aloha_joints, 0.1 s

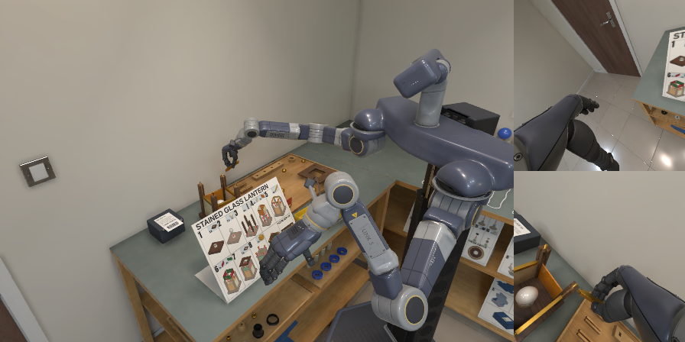R joints 74 77 -73 70 45 -72 43, 526 -597 224, 1 -3 -100, 66 -75 3, 4, tips 15 37 124, 23 56 126, 6 56 125, -10 43 56, -22 42 51. L joints 28 69 -32 98 36 -115 25, 535 209 362, 0 0 -100, -100 0 0, 96, tips 15 12 123, 21 -106 124, 4 -106 125, -13 -107 122, -28 -104 102. Torso joints 579. Base. Camera 733 759 963, -20 -84 -49, -96 26 -4
[0.486, 1.200, -0.556, 1.711, 0.625, -2.011, 0.434, 1.00, 0.015, 0.012, 0.123, 0.021, -0.106, 0.124, 0.004, -0.106, 0.125, -0.013, -0.107, 0.122, -0.028, -0.104, 0.102, 1.293, 1.342, -1.277, 1.229, 0.792, -1.257, 0.752, 0.04, 0.015, 0.037, 0.124, 0.023, 0.056, 0.126, 0.006, 0.056, 0.125, -0.010, 0.043, 0.056, -0.022, 0.042, 0.051, 0.579, 0.000, 0.000, 0.000]

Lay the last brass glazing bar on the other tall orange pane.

[0.486, 1.201, -0.555, 1.711, 0.626, -2.012, 0.434, 1.00, 0.015, 0.012, 0.123, 0.021, -0.106, 0.124, 0.004, -0.106, 0.125, -0.013, -0.107, 0.122, -0.028, -0.104, 0.102, 1.053, 1.402, -1.274, 1.039, 0.700, -1.350, 0.988, 0.00, 0.016, 0.052, 0.119, 0.022, 0.048, 0.123, 0.005, 0.049, 0.121, -0.011, 0.043, 0.056, -0.021, 0.041, 0.051, 0.579, 0.000, 0.000, 0.000]
